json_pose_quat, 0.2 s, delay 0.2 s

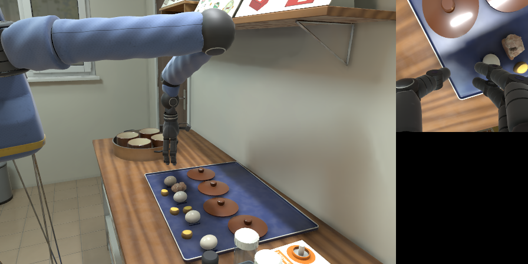R 656 -208 104, 5 3 -100, -74 -67 -6, 42, tips 0 -33 176, 15 32 178, -15 31 178. Base. Camera -81 -1188 599, 64 71 -29, 74 -67 2
{"arm": {"position": [0.656, -0.208, 0.104], "rotation": [0.025, -0.913, 0.406, -0.018], "gripper": 0.042, "thumb": [0.000, -0.033, 0.176], "index": [0.015, 0.032, 0.178], "middle": [-0.015, 0.031, 0.178]}, "base": [0.000, 0.000, 0.000]}

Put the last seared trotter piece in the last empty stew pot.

{"arm": {"position": [0.607, -0.294, 0.091], "rotation": [0.003, -0.952, 0.308, -0.004], "index": [0.015, 0.031, 0.178]}}
